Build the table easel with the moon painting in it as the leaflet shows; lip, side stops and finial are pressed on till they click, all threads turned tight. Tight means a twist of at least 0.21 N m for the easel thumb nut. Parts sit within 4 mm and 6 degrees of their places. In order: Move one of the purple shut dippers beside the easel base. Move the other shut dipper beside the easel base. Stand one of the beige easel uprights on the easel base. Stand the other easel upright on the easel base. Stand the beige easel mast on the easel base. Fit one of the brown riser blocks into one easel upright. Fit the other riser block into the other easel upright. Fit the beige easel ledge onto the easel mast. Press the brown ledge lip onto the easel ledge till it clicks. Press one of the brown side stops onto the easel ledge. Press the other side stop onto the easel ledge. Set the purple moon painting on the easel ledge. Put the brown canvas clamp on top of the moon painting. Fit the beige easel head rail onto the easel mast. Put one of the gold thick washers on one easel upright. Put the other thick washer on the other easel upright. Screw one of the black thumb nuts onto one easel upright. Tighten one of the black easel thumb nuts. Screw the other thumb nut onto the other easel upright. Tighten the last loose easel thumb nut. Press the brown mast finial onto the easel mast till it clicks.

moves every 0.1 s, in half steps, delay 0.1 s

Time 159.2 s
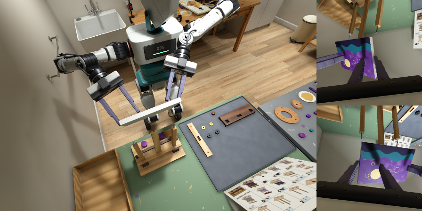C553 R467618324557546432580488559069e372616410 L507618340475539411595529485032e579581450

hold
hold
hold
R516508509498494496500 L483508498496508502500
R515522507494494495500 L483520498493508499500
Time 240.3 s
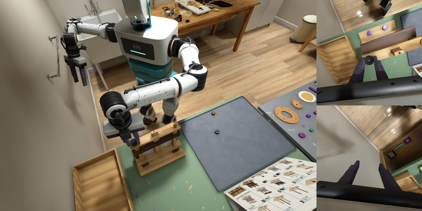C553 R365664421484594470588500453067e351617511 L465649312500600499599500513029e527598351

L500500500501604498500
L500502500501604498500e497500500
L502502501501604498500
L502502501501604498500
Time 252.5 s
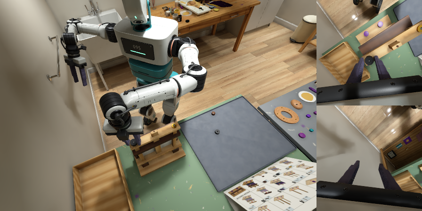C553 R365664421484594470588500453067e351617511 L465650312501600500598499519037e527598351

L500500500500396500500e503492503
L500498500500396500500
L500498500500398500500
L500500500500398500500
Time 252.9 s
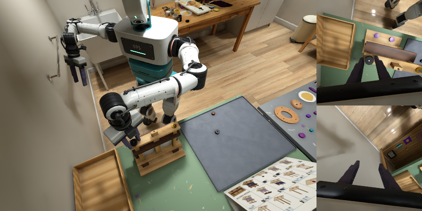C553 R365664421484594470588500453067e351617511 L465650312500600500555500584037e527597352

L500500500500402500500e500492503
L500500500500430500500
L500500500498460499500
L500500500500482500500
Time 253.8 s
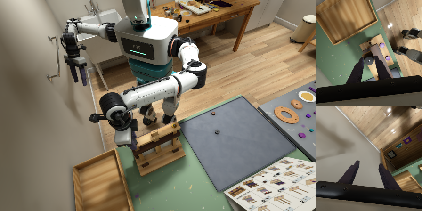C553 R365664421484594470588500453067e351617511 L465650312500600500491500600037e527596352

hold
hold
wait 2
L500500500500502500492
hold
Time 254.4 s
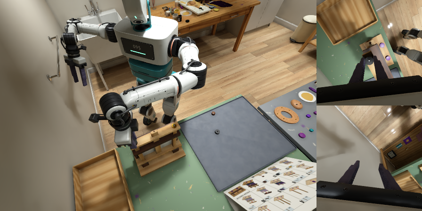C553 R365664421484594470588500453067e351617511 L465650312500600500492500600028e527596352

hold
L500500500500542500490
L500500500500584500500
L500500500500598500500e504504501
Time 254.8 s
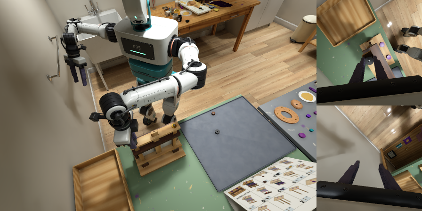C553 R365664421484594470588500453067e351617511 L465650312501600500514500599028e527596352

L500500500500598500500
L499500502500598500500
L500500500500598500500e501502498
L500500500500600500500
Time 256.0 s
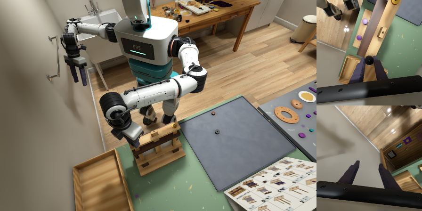C553 R365664421484594470588500453067e351617511 L465650312500600500576500435028e527600351

L500500500500540500500e502496501
L502500501500540500500
L502500501500540500500
L502500501501530498500
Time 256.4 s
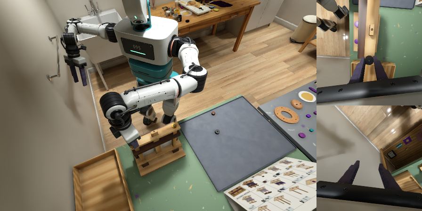C553 R365664421484594470588500453067e351617511 L465650312500600499556499417028e527599351

L500500500501520498500
L502500501500516500500
L502500501500516500500
L502500501501516498500
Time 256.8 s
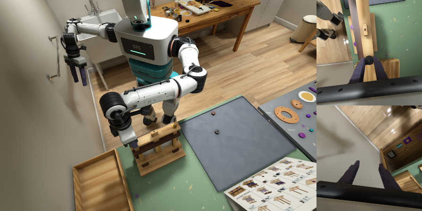C553 R365664421484594470588500453067e351617511 L465650312500600499540499408028e527600351

L500500500501516498500
hold
L502500501500506500500
hold
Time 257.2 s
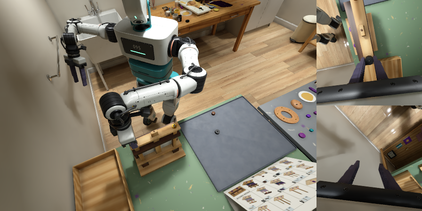C553 R365664421484594470588500453067e351617511 L465650312501600500534500406028e527600351

hold
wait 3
L500500500500500500500
L500500500500498500510
L500500500500498500509
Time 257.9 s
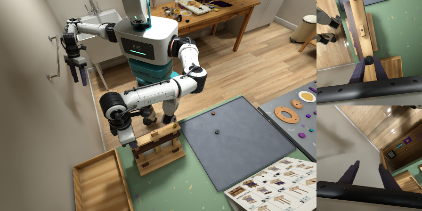C553 R365664421484594470588500453067e351617511 L465650312500600500534499406028e527600351

hold
hold
L500498500
L500484500
L503470500
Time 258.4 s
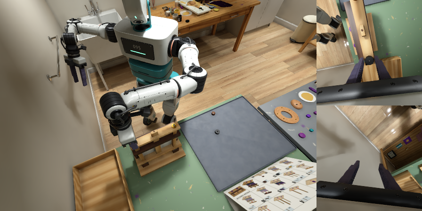C553 R365664421484594470588500453067e351617511 L465649312500600500534500406037e527599351

L516462500499494502500
L533462499499482504500
L562464501499466507500e567484508
L588468502498450509500
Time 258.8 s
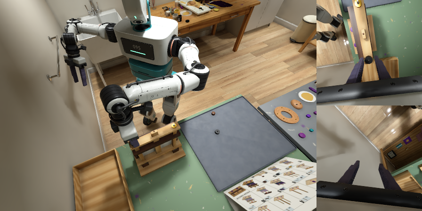C553 R365664421484594470588500453067e351617511 L470641312498600499543500410037e535596352

L604478508499442507500
L607488513500440506500
L608500519503438505500
L608512525505436504500
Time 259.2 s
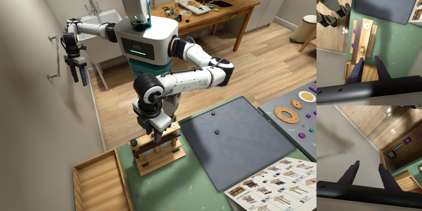C553 R365664421484594470588500453067e351617511 L493637314494600495578502437037e558598357

L610524529505438504500
L607532532504438501503e590526552
L605540535506438500500
L602548538506438500500
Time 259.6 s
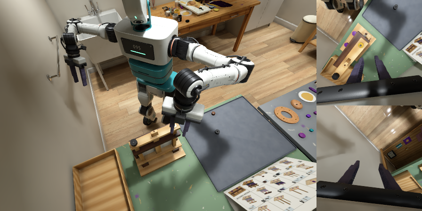C553 R365664421484594470588500453067e351617511 L517643320493600495598506481037e579605368

L599556541506438500500
L597562541506438500503
L592566543507438498500
L588572545505436497500
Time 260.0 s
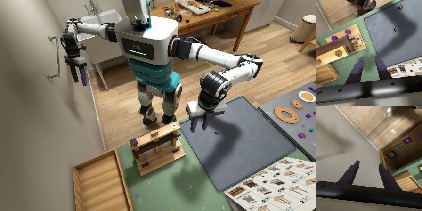C553 R365664421484594470588500453067e351617511 L540656329495600496595506529040e594616383

L584576546504436498500
L581580547504438498500
L577584545504438498500e529534583
L571586546504438498500
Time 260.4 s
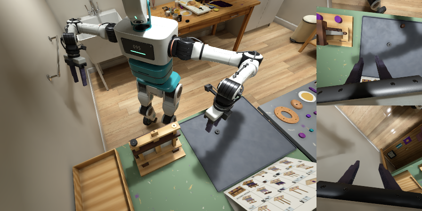C553 R365664421484594470588500453067e351617511 L558673339498600497570503571040e603624402

L563588546504438498500
L557590547503438497500
L550590543501438498500e508516565
L544590541502440501500e503518555
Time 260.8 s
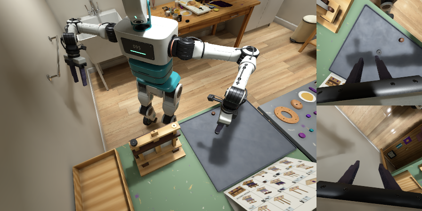C553 R365664421484594470588500453067e351617511 L572693349500600499529501596040e606627418

L534584534502448501500e500514540
L523576528500458500500
L513558516500474500500
L505540507500490500500
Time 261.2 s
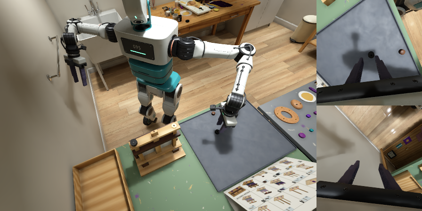C553 R365664421484594470588500453067e351617511 L579711356500600500493500600040e607629424

L500522500
L500506500
hold
hold
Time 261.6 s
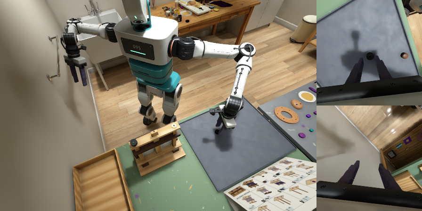C553 R365664421484594470588500453067e351617511 L579715356500600500491500600040e607629424

L499510502
L497522503
L499534502
L499538502e499506492
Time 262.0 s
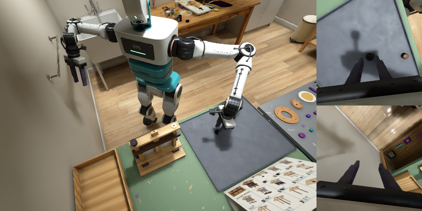C553 R365664421484594470588500453067e351617511 L579719357500600500491500600040e607629422

L499532502
L500522500
L500514500
L500508500
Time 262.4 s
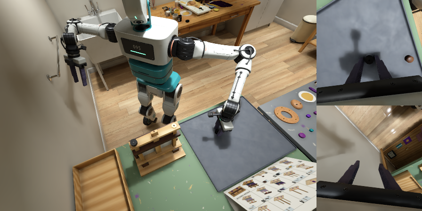C553 R365664421484594470588500453067e351617511 L579725357500600500491500600040e606630421

L500504500
hold
L500500500
hold
L500500500498498499482
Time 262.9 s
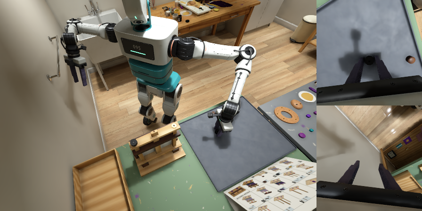C553 R365664421484594470588500453067e351617510 L579726357500600500491500600040e606630421

hold
L500500500500500500500
hold
hold
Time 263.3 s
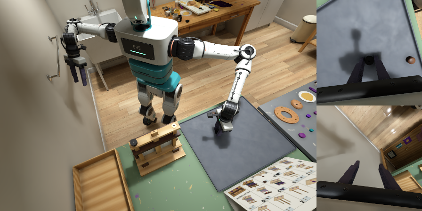C553 R365664421484594470588500453067e351617510 L579726357500600500490500600028e606630421

hold
L500498500
L500484500500502500492
L497470497
L482460490
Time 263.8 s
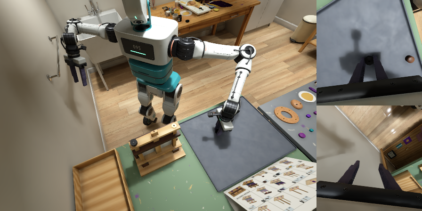C553 R365664421484594470588500453067e351617510 L579722356500600499491501600028e606629422

L465452480502502501500e498500477
L445442471e496500459
L434434467e495492448
L431430467500502500500e493490444
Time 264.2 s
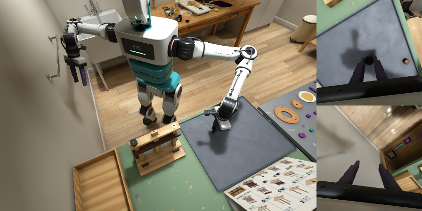C553 R365664421484594470588500453067e351617510 L568710351500600500492500600028e606628414

L431428470e489492440
L434424469500502500500
L435422471
L437420472502502501500
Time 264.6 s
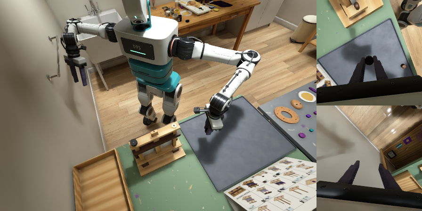C553 R365664421484594470588500453067e351617511 L555695345500600500493500600028e604626404

L439420473502504501500
L442418476500504500500
L444416476
L444414476500504500500
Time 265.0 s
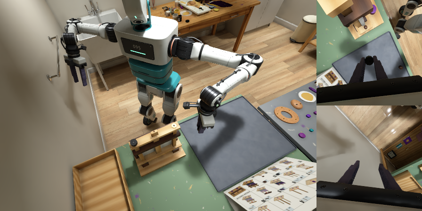C553 R365664421484594470588500453067e351617511 L541677340500600500496500600028e598620390

L445414479
L445414481500504500500
L445414481500504500500e457454452
L445412481500504500500e451446455
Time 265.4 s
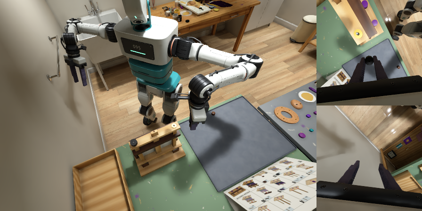C553 R365664421483594470588500453067e351617511 L527655335500600500499500600028e587609374

L443416483500504500500e449446461
L444432486500506500500
L450450488
L458482490499502502500
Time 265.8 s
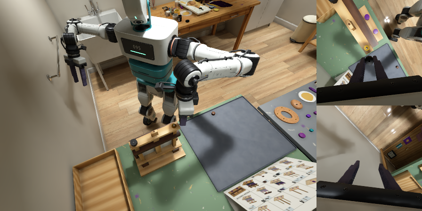C553 R365664421484594470588500453067e351617510 L515639332500600501502499600028e575598367

L468512494499502502500
L484528497
L494530500
L502520501
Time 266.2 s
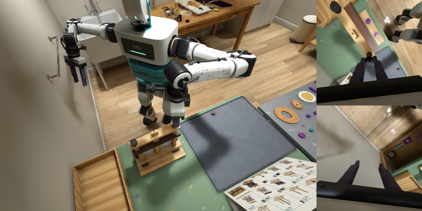C553 R365664421484594470588500453067e351617510 L510643331500600500503500600028e573599365

hold
L500500500
hold
L498500499
L496502499
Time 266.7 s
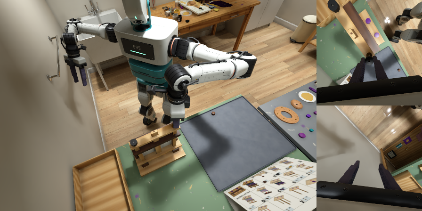C553 R365664421484594470588500453067e351617510 L510644331500600500503500600028e574599365

L492504501
L490504502
L490506502
L494508500
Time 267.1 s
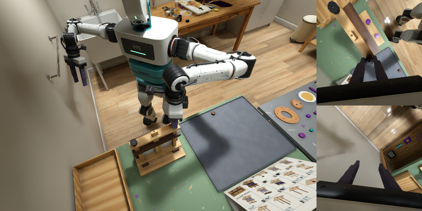C553 R365664421484594470588500453067e351617510 L508645331500600500503500600028e572599364

L497510500
L500512500
L500512500
L500510500
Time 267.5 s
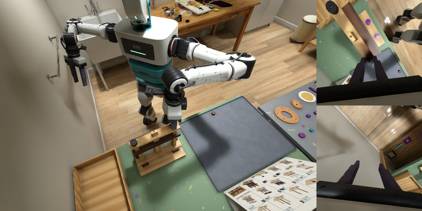C553 R365664421484594470588500453067e351617510 L508648331500600500503500600028e573600364

L500510500
L502510501
L502510501
L501500498
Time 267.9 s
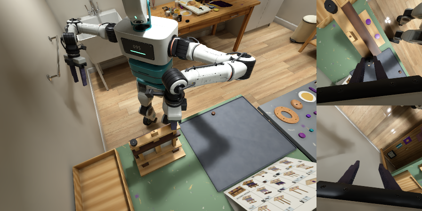C553 R365664421484594470588500453067e351617510 L508649332500600500503500600028e573600364

hold
L500500500
hold
hold
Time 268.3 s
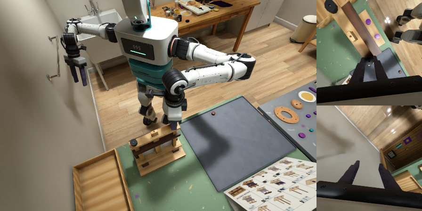C553 R365664421484594470588500453067e351617511 L508649331500600500503500600028e573600364

hold
L500500500500544500500
L500500500500588500500
L500500500500602500500
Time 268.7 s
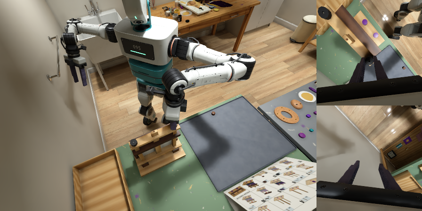C553 R365664421484594470588500453067e351617510 L508649331500600500535500593028e573601364

L500500500500602500500e500500500
L500502500500604500500
L500502500500604500500
L500502500500604500500
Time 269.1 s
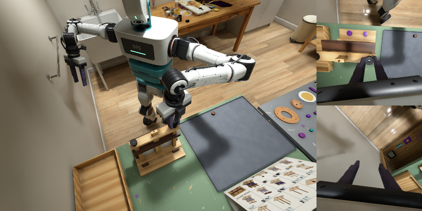C553 R365664421484594470588500453067e351617510 L508649332500600500591500541028e573602364

L500502500500604500500
L500502500500604500500e500500500
L498502499500604500500
L498502499500604500500
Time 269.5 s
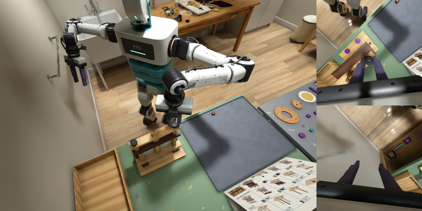C553 R365664421484594470588500453067e351617510 L508649332500600500593500463028e572603363

L500502500500604500500
L500502500499604502500e502502501
L500502500500604500500
L500502500500604500500
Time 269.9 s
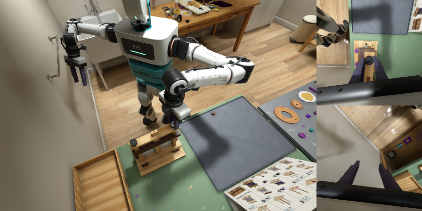C553 R365664421484594470588500453067e351617511 L508649331500600500548500412027e573604363

L498502499502604501500
L500502500500604500504e498500499
L500502500500604500500
L500502500502602501500
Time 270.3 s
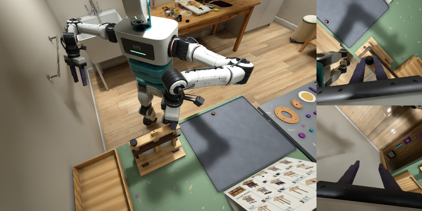C553 R365664421484594470588500453067e351617510 L508649332500600500461500408027e572605363

L500502500500602500500
L500502500500604500500
L500502500502604501500e502500501
L500502500502604501500
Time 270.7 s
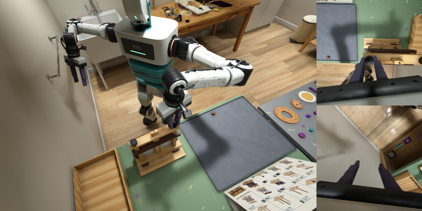C553 R365664421484594470588500453067e351617511 L508649331500600500407500463027e572606362

L500502500499604502500
L500502500499604502500
L500502500500604500500e498500499
L498502499500604500500
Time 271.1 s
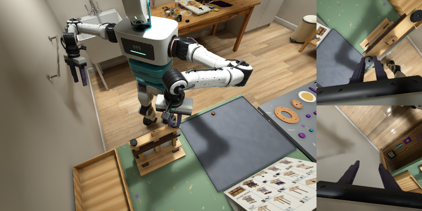C553 R365664421484594470588500453067e351617510 L508649331500600500408500540027e572607362

L500502500502598501500
L500502500502568501500
L500502500500534500510
L499502502500514500509
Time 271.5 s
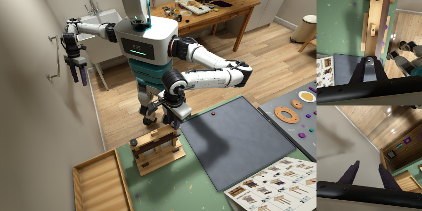C553 R365664421484594470588500453067e351617511 L508649331501600500441500581027e572608362

hold
hold
L501500498500492503500
L500498500499454502500
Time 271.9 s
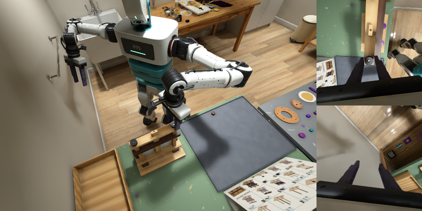C553 R365664421484594470588500453067e351617511 L508649331500600500441500581036e572608362

L500498500500416500500e499490502
L498500499500400500500
L500500500500396500500
L500500500500396500500
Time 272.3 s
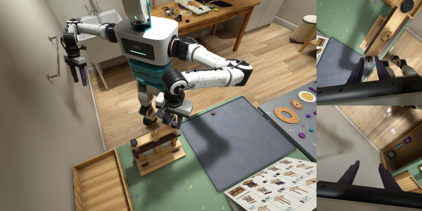C553 R365664421484594470588500453067e351617510 L508649331500600500403500522036e572607362

L500500500500396500500
L500500500500396500500e503494503
L500500500500398500500
L500500500500398500500
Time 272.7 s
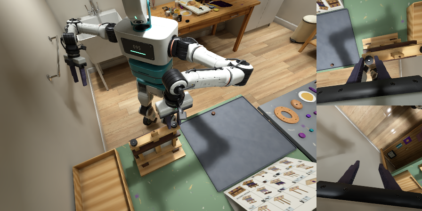C553 R365664421484594470588500453067e351617510 L508649331500600500416500446036e572606363

L500502500503396500500e499492502
L500500500502396501500
L500498500500396500500
L500500500500396500500
